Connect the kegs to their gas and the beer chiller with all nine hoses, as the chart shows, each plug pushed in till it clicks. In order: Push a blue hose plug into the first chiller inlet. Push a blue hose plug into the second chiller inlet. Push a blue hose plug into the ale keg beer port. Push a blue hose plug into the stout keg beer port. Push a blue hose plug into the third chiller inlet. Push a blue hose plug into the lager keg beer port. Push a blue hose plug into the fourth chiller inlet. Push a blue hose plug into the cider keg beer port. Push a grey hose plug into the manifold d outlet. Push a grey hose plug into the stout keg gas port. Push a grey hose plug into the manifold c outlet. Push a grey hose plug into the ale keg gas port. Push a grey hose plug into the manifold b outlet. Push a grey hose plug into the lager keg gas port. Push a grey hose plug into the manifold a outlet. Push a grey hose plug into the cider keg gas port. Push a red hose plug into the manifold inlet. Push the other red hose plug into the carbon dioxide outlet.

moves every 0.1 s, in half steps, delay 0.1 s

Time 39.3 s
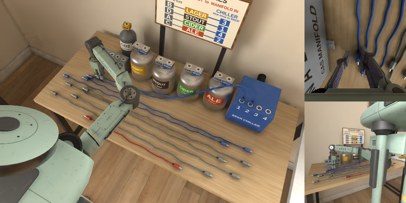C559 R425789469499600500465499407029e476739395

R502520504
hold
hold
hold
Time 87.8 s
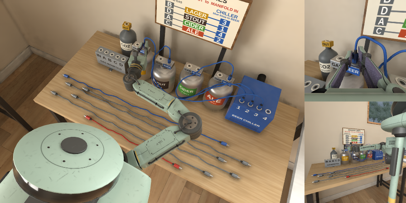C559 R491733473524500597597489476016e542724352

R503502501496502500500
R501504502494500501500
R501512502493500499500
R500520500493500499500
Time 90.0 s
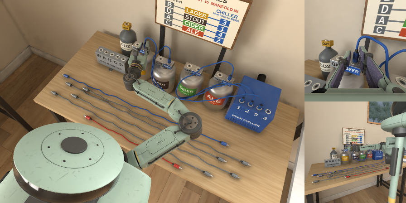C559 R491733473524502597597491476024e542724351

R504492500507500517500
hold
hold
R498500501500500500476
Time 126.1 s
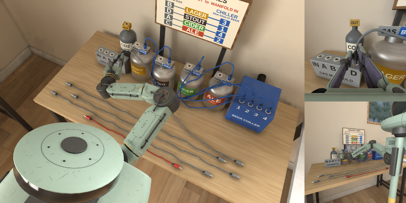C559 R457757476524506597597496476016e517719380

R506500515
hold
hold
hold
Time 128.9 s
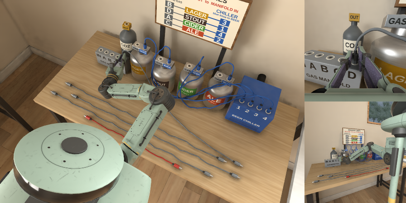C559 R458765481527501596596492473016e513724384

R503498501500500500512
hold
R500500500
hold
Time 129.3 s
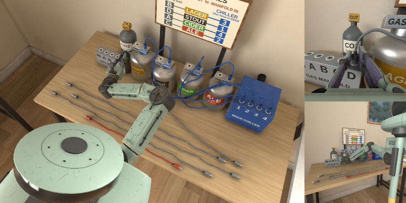C559 R459764482527501596596492473027e513724384

hold
hold
R500500482499492503500
R499496451496482509500
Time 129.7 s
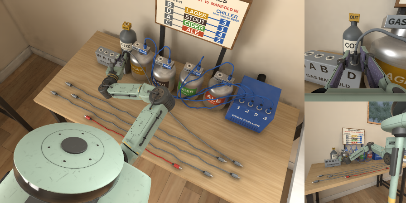C559 R458765480526501597596492475028e514724383

R507490422490468516500
R516488406488458524500e613474380
R531486396485452528500e628494340
R543484392486452525500
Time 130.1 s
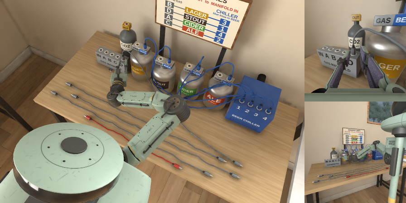C559 R462763462498512599600507501028e535719361

R556482392486456521500
R569484394486460516500
R583484395488466511500
R594486399487470505500
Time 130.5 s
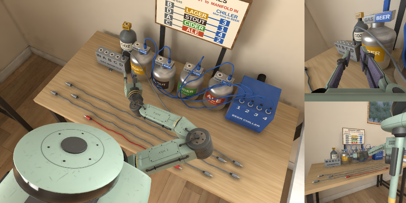C559 R473760443472519594595519524028e548717330

R596490407488474499500
R603490408488476495500
R604492409491478491500
R605494411492480489500
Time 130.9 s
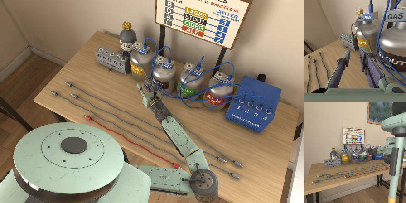C559 R493757424457527586590521538028e548719291

R607496412493482486500
R608494414493482483500
R607496416495484482500
R611496415494484480500
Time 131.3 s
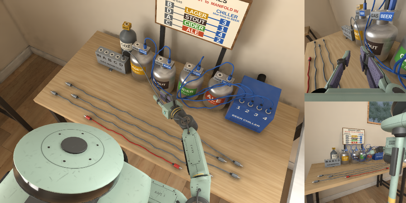C559 R517756404450537579586512549028e539724266

R611498415493486479500
R611500415491486475500e480492474
R608502418491486475500e484486483
R612502416491486473500e490488489
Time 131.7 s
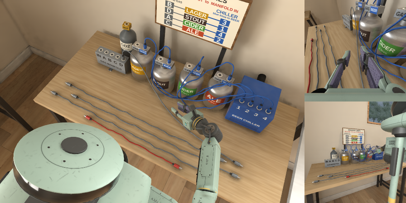C559 R537756388449547572583502556028e536725260

R610502417491488473500e494486497
R612504416490488472500e496482502
R611508419487488471500e500480509
R612510421484490470500e504478516
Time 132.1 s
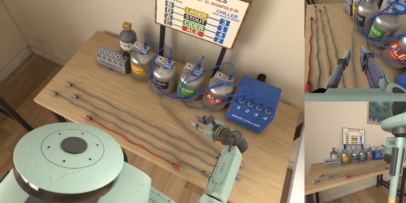C559 R559756371454560565577491563028e534722258

R614512420482490466500e506476520
R610512422480490466500e507478521
R610516422477490465500e509476527
R612522421474490464500e512476532
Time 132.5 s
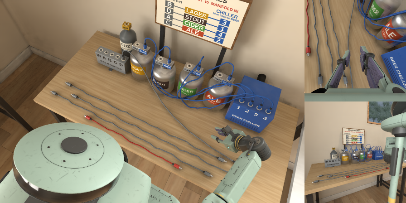C559 R585759353467579552568482571028e536717263

R608526425470488464500e516476539
R607532428463486463500e518476547
R594540437458486463500
R579546447454484463500e517488541
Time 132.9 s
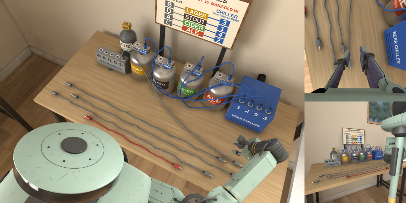C559 R605766339485594529557484581028e539713272

R554544460455484470500e515494533
R533540476461484478500e514502527
R515528490472488485500e509504518
R507516496485494492500e505506509
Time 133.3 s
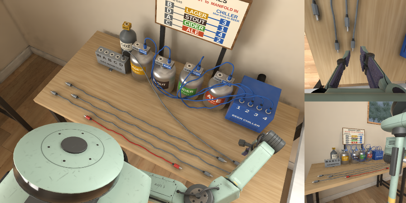C559 R613774333498600504547497588028e541713276

hold
hold
hold
R481516508500506500500
R464534514500510500500
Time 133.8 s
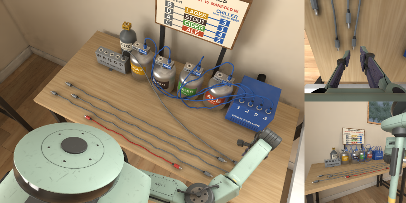C559 R613774333500600500545500589028e542714277

R463550515499512498500
R473554509500510500500
R485552506500506500500
R493548504
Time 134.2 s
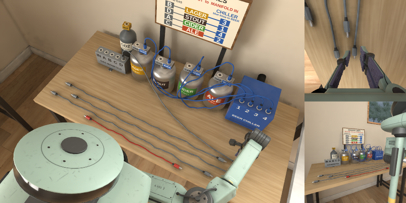C559 R607783336501600500552500585028e541715274

R496534502
R500522500
R500512500
R500506500
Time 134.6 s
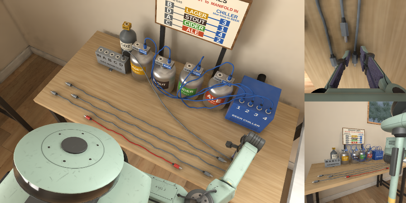C559 R606791336501600500553500585028e542719273

hold
R500500500500500500472
hold
hold
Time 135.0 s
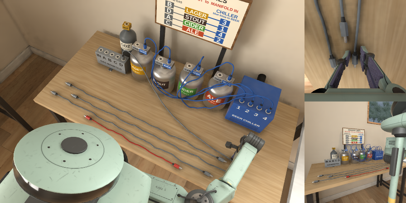C559 R606792336501600500553500585028e542719273

hold
hold
hold
hold
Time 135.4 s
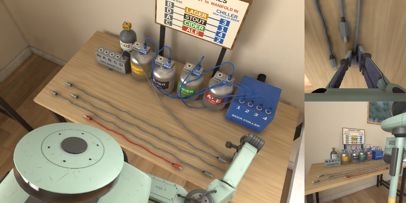C559 R606792336501600500553500585016e542719273

hold
hold
hold
R494470505514494513500
R484440513526488525500
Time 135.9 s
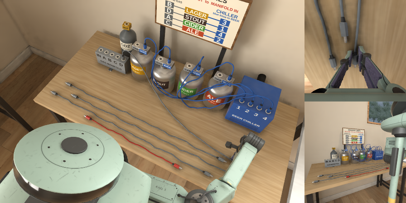C559 R606791336500600500552500585015e542719273

R467418527538484534500
R449416540544484540500
R434414555547486543500
R423420561546490541500
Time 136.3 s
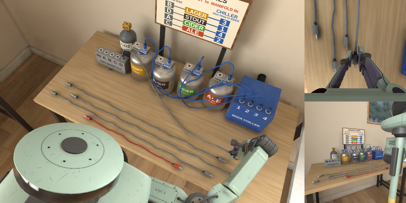C559 R600777341479595522545489589015e542722271

R414422568545496542500e500528487
R411426572540500542500
R409430577537504541500
R407432581535508540500
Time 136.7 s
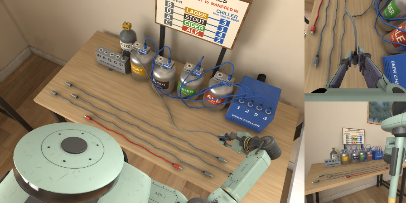C559 R581759357451572550548475584015e542729268

R408434582532514540500e491538475
R407438585528516537500e489534474
R408442587525520534500e491532478
R408444591522524534500e487528475
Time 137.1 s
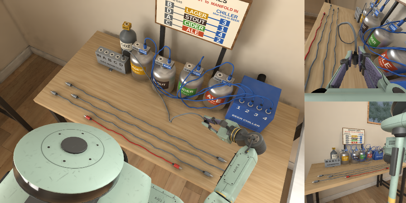C559 R564748371441548565561473575015e541734265

R409448593521528532500e486522478
R410454595520530530500
R409456598521534527500
R412458598523538526500
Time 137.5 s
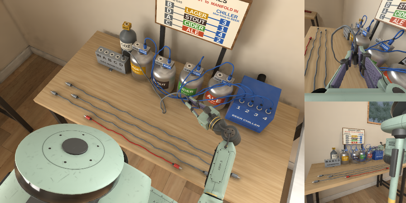C559 R545738391447526581578478559015e539739261

R415464601525542525500
R421470603526542525500
R430474602525544521500
R436478601524546519500
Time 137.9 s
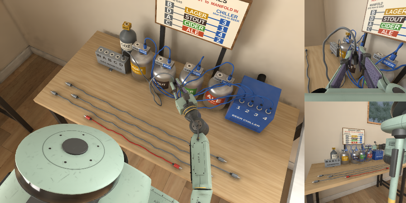C559 R528730411468504595594486532015e540740264

R447482600520548517500e546428623
R457484604515550515500e548436660
R471490603502552512500e530424685
R478496604489554510500e504410697
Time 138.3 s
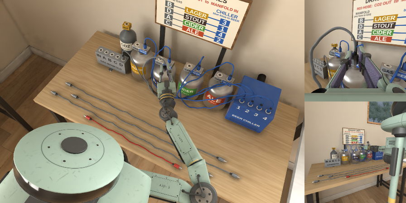C559 R517725432500488599600495499015e549727287

R488496592481548508500e487430674
R496500574477536508500e485474634
R502502551480522506500e491500586
R503502523
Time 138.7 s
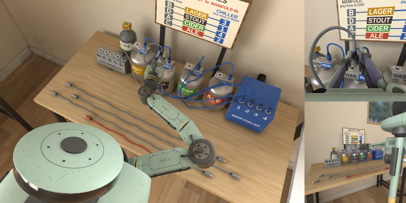C559 R514725451532499595595499468015e549715322

R500500504498502501500
hold
R500500500
hold
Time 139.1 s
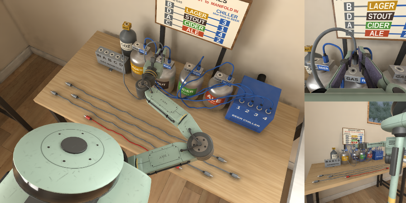C559 R514725454536504593593499464015e548716326

hold
hold
hold
hold
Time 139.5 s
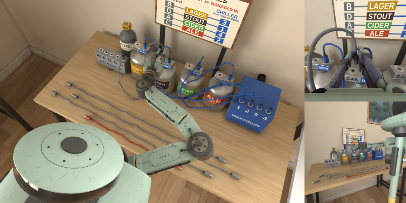C559 R514725454536504593593499464015e548716326

hold
R494508501504500500500
R488514499511500499500
R489516501
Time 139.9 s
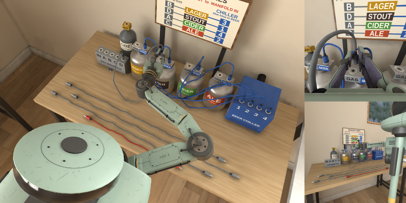C559 R514726454536503593593499464015e548717327

R496512500
R500514500
R500520500498500501500
R500528500496500502500
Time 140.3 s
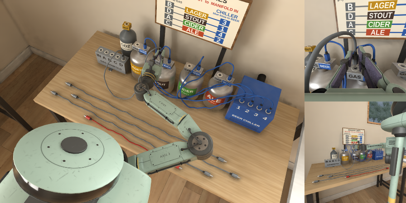C559 R512729454536499593593500464015e549721329

R498534501
R498538501495500503500
R498534501493500504500
R498536501489500506500
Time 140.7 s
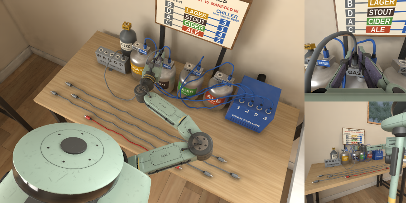C559 R513732454536499593593500464015e550724330

R498532501
hold
R498530501493500504500
R498522501495500503500
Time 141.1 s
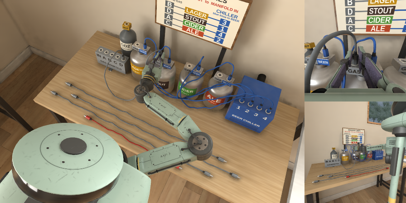C559 R513733454536499593593500464015e550724330

R498514501497498504500
R500506500497498504500
R498500501499500503500
R498498501
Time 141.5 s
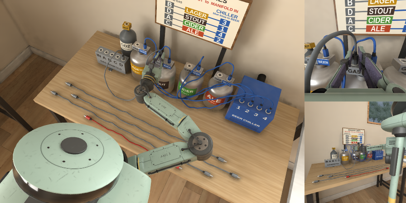C559 R513733454536499593593500464015e550724329

hold
hold
R498498501500498500513
hold
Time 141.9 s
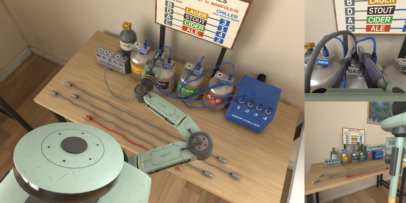C559 R513733454536500593593500464015e550723329

hold
hold
R502502499
hold
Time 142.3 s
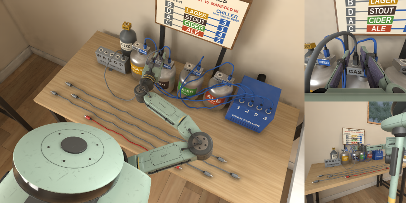C559 R512732455536500593593500464029e550723329

R489500483497500504500
R466500457491500509500
R436500439482498518500
R409504439472496533500
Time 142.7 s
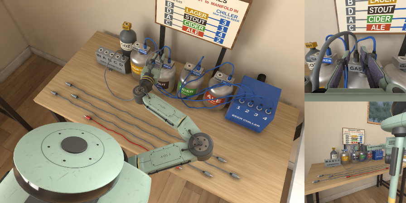C559 R509733450535503593593502464029e550722328

R387510453466496543500e478456536
R375516468463498549500e470460568
R371518482463500549500
R369518492463504546500
